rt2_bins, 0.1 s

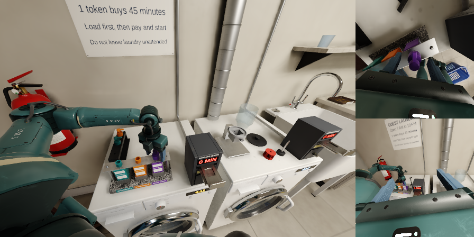R 250 -241 536, 59 80 -7, 81 -59 6, 110. L 380 272 159, 1 1 -100, -3 -100 -1, 68. Base. Head 25 34. Camera 109 37 593, 75 35 -56, 42 -91 0

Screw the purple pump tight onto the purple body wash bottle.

0 128 128 128 128 128 128 0 128 128 128 128 128 167 98 128 128 128 128 128
